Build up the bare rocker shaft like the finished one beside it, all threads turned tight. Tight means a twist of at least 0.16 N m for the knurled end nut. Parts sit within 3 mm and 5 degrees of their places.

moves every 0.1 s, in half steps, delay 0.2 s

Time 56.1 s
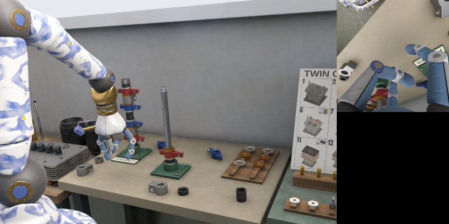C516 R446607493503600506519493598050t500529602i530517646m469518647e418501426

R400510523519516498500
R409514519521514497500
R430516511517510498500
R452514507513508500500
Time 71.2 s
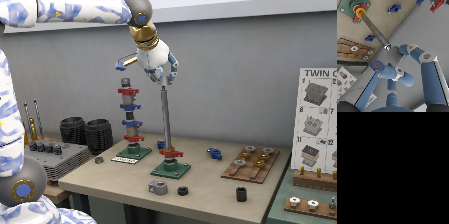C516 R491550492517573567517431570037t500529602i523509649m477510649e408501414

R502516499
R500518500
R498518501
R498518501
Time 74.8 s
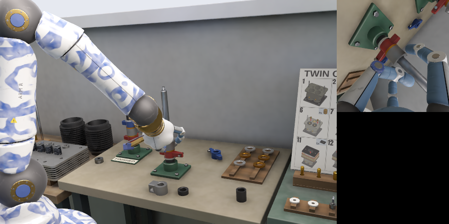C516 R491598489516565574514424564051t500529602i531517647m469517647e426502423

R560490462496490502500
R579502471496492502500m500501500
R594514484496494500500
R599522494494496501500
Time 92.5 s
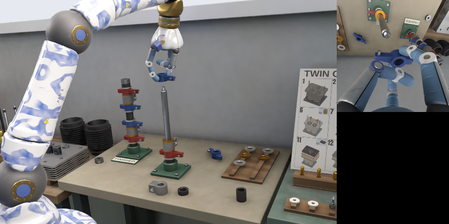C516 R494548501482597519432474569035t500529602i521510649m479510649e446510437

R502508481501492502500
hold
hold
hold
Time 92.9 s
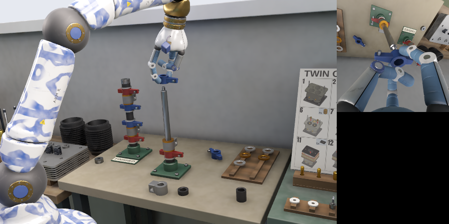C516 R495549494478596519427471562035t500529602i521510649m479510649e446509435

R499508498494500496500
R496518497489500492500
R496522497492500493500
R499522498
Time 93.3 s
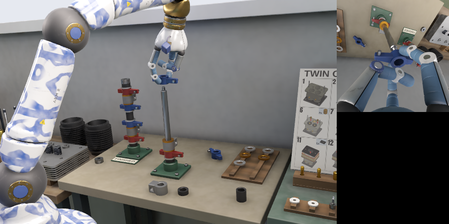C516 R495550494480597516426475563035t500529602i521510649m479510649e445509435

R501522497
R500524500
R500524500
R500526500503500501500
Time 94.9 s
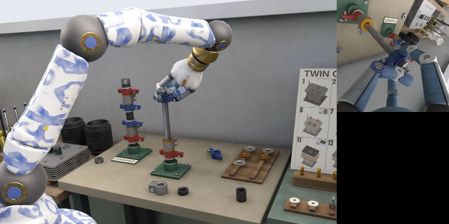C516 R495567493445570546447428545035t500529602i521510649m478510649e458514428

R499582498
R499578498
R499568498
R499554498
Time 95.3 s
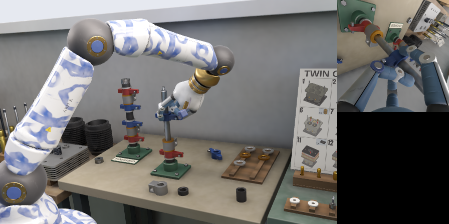C516 R495583493445569546447428545035t500529602i521510648m478510649e461517429

R499536498
R500522500
R500510500
hold
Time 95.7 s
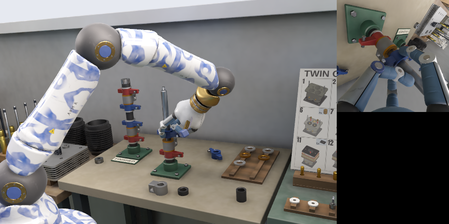C516 R495593493445569546447428545035t500529602i521510648m478510649e464519429

hold
hold
hold
hold
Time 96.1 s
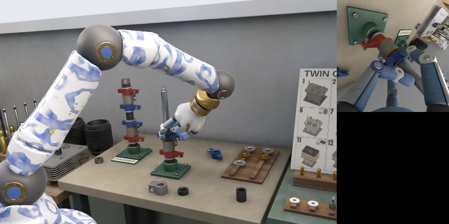C516 R495594493445570546447428545035t500529602i521510648m478510649e464519429

hold
R497498499
hold
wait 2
Ri506504500m494504500
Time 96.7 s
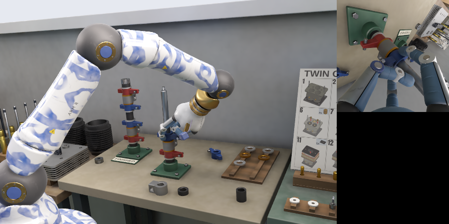C516 R495594493445570546447428545035t500529602i520510648m478509649e464518429

Ri505503499m495503500
Rm495503499
Ri506503500m495503499
Ri506504500m496504499
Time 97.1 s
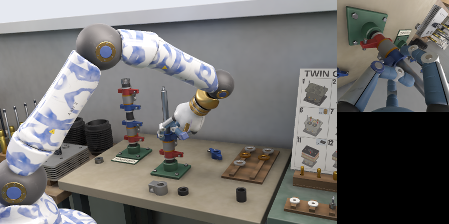C516 R494594493445570546447428545041t500529602i524512648m473512649e464518429

Ri505505499m496505499
Ri504504499m498504499
hold
Ri501501500
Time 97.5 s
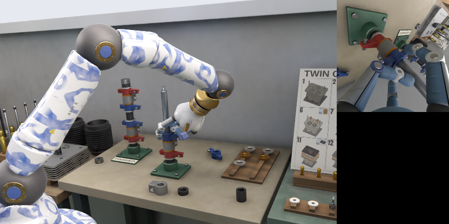C516 R495594493445570546447428545049t500529602i530517647m469517647e464518429

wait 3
R501502502
R502506504
R501504502502500499500
R500502500
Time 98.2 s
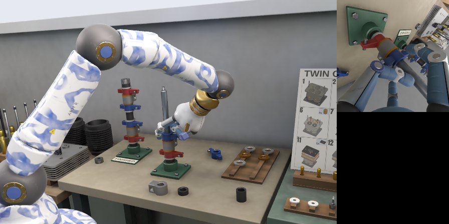C516 R495594493445570546447428545051t500529602i531518647m469518647e464519429

hold
hold
hold
Ri493496500m507496500
Ri494497501m506497501
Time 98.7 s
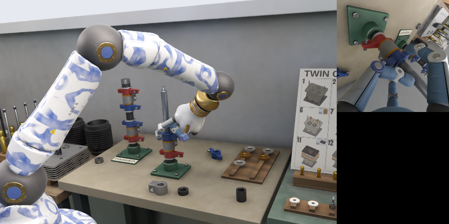C516 R495595493445570546447428545051t500529602i531518647m469518647e464519429

Ri494497501m506497501
Ri494496500m507497500
Ri493496499m507496499
Rm506496499
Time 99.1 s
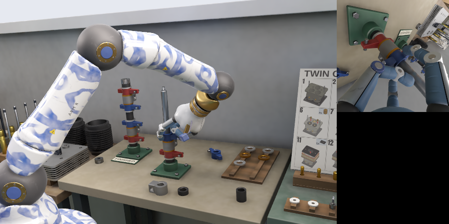C516 R495595493445570546447428545041t500529602i524514648m475514648e464519429

Ri494497499m506496499
Ri492496498m509495498
Ri491496497m510495497
Ri489496496m511495496
Ri488497496m512496496
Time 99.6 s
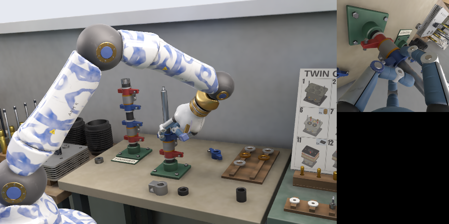C516 R495595494445570547447428545035t500529602i521511648m479511648e464519429

Rm512497496
Ri487498496m513498496
R499500498500506500500
R499500498500510500500
R499500498500508500500
hold
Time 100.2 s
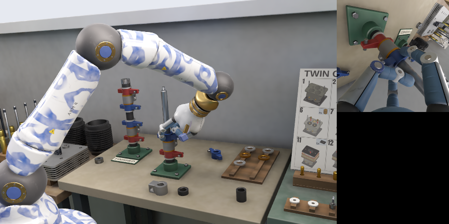C516 R495595493447569549448428547035t500529602i521511648m479512648e463518429

hold
Ri506503500m494504500
Ri505503499m495503499
hold
Ri505503499m494503499
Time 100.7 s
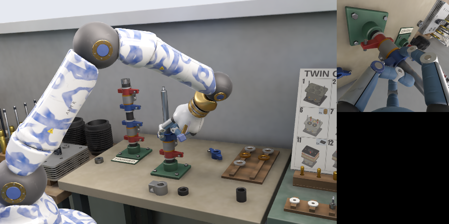C516 R495595493448569549449428547038t500529602i522512648m477513648e463517428

Ri506504500m494504500
Ri506504500m495503500
Ri504503500
hold
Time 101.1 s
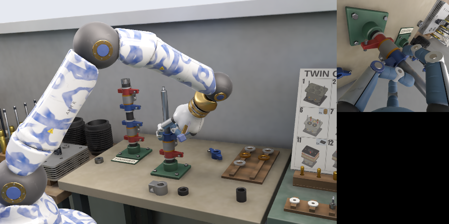C516 R495595493448569549449428547047t500529602i528516647m471517647e463517428

Rm500500499
hold
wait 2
R515484486501506502500
R533472471503512505500
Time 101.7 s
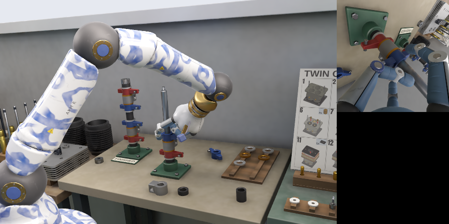C516 R495595493448569549449428547051t500529602i531518647m469517646e463517428

R552472464504518505500
R566484466504522503500
R580502473503530501500
R586522481499534498500
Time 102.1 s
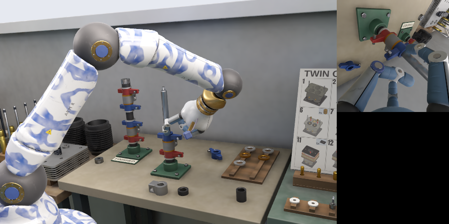C516 R505590487452567557457426551051t500529602i531518647m469517646e464518425

R590540492496538497500
R588550502495538498500
R586558508495540498500e528530513
R583558511494540496500
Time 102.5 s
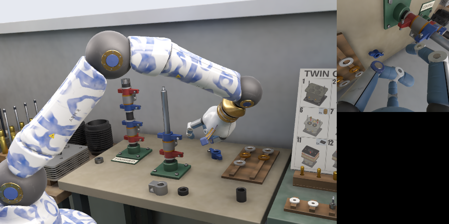C516 R524597485468568566472427562051t500529602i531518647m469517646e471524423

R578556514494538496500
R570552511496534495500
R555540509496528497500
R537528507496520497500
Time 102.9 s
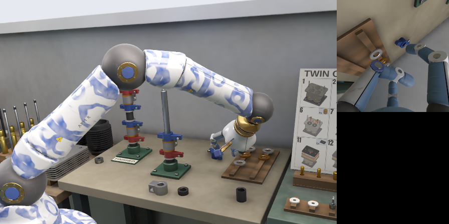C516 R541608487487571569488430570051t500529602i531518647m469517646e477531426

R518514505
hold
hold
hold
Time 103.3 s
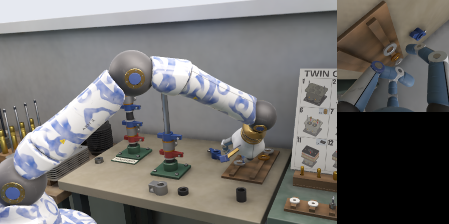C516 R546612488494572569494431572051t500529602i531518647m469517646e479533427

R500520500
R499540498
R499540498
R500524500
R498512501
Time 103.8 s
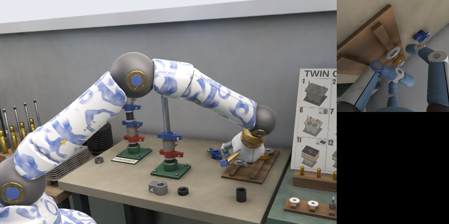C516 R546618488494572569494431572051t500529602i531518647m469517646e481535427

hold
hold
hold
Ri496498500m503498501
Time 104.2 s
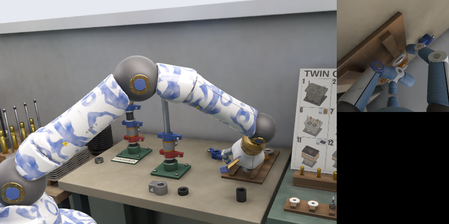C516 R546620488494572569493431572051t500529602i531518647m469517646e481536427

Ri497498501
hold
Ri497498501m504498501
Ri496498500m505498500
Ri495497500m505498500
Ri495497499m505497499
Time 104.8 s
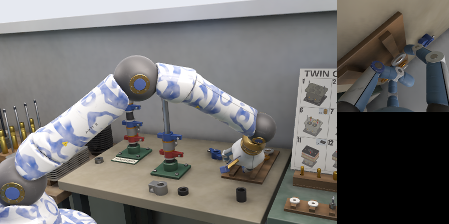C516 R546620488494572569493431572045t500529602i528516648m473515648e481536427

Ri495497499m505497499
Ri494497499m506497499
Ri493498499m507497498
Ri493499498m507497498
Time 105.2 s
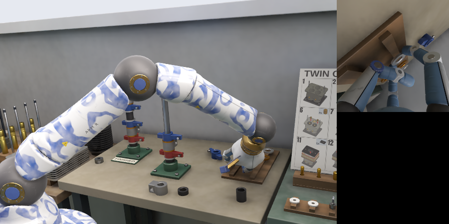C516 R546620488494572569493431572040t500529602i524513647m476513647e481536427

Ri491499497m508498497
Ri491500497
Ri490500497m509499497
R500502500
hold
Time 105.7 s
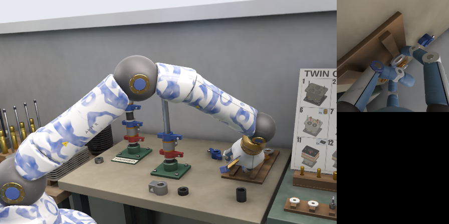C516 R546620488494572569493431572039t500529602i523513647m477512647e481536427

hold
hold
R493480499500498500500
R484458499501492502500
R472434498503488501500
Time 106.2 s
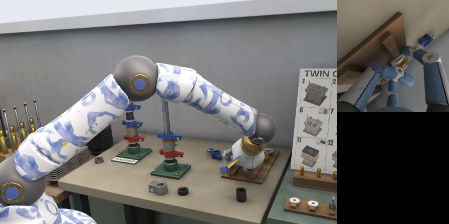C516 R546620488494572569493431572039t500529602i523513647m477513647e480535427

R464420499502484499500
R455410499502482499500
R452408501503482501500
R452410501504482503500
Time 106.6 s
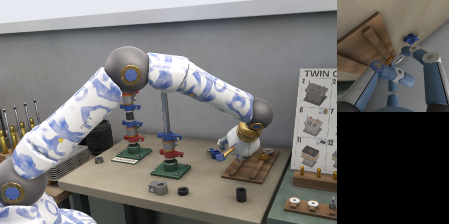C516 R539605488488571569487430570039t500529602i523513647m477513647e474527426

R450410502504480503500
R450410502504480503500
R447408501504480503500
R448408503504480503500
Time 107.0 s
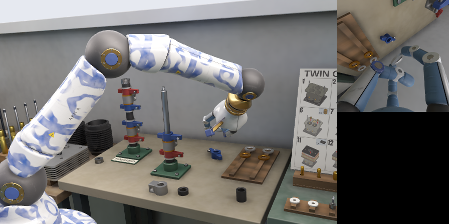C516 R528586488479570568478429567039t500529602i523513647m477513647e466520424

R448410503504480503500
R444414504504480503500
R440416504504478503500
R437424508503478501500
